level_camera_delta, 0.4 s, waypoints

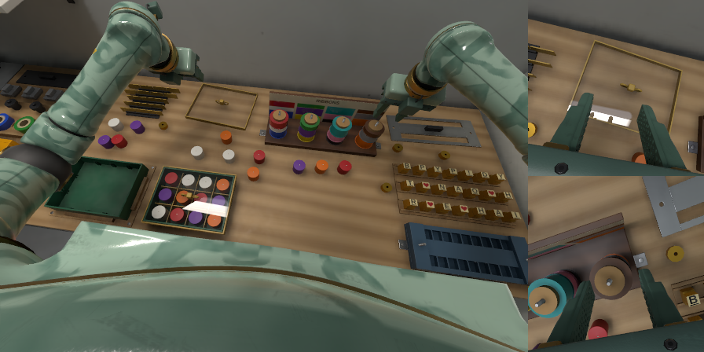R 330 426 386, 5 97 24, 97 1 -23, 47. L -199 387 485, 9 82 57, 99 -1 -14, 47. Base. Camera 568, 0 90 43, 100 0 0

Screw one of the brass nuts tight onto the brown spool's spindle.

R581534486474509507500 L500500500 B500500500
